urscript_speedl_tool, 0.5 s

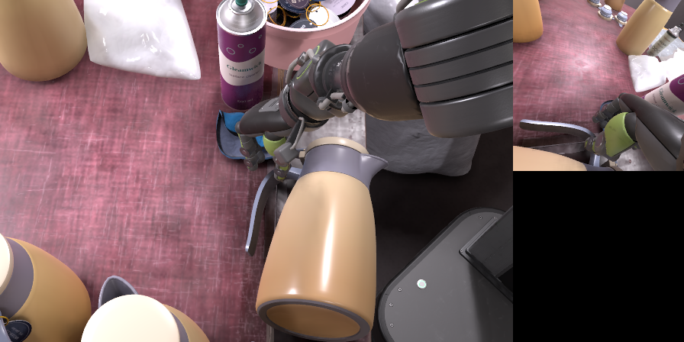R 28 787 372, 13 93 -33, -74 32 59, 28, tips 16 27 114, 25 70 114, 6 73 114, -12 47 63, -26 44 58. Camera 845, 2 91 42, 100 -2 0

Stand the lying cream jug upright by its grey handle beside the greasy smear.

speedl(in_tool([-0.003, 0.002, 0.065, 0.00, 0.00, 0.00]), a=5)
rq_move(169)
set_thumb([0.000, 0.000, 0.000])
set_index([0.000, 0.000, 0.000])
set_middle([0.000, 0.000, 0.000])
set_ring([0.000, 0.000, 0.000])
set_little([0.000, 0.000, 0.000])
